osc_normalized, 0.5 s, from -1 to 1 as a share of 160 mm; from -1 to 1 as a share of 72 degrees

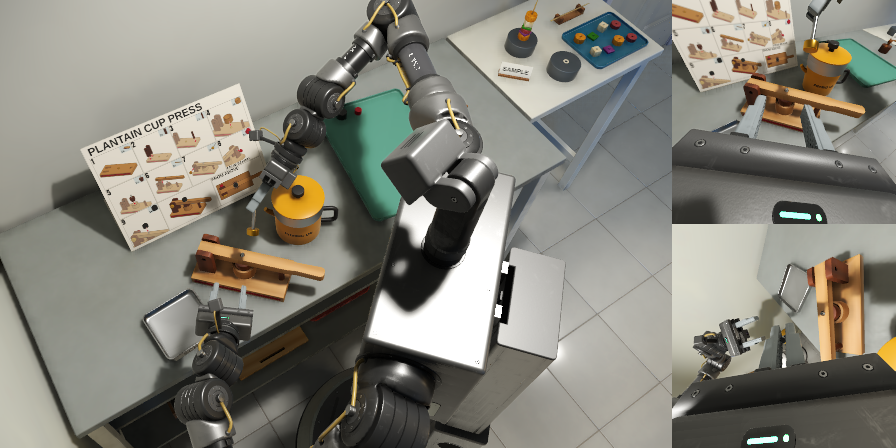R 455 -204 264, 36 69 -62, 14 -70 -70, 7. L 445 -15 204, 26 -89 -37, -96 -23 -13, 48. Base. Camera 119 506 1435, 10 -52 -85, -96 -27 5

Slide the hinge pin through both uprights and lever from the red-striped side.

[0.060, 0.493, -0.203, 0.163, 0.107, -0.073, 1.00, 0.000, 0.000, 0.000, 0.000, 0.000, 0.000, 0.13, 0.000, 0.000, 0.000]
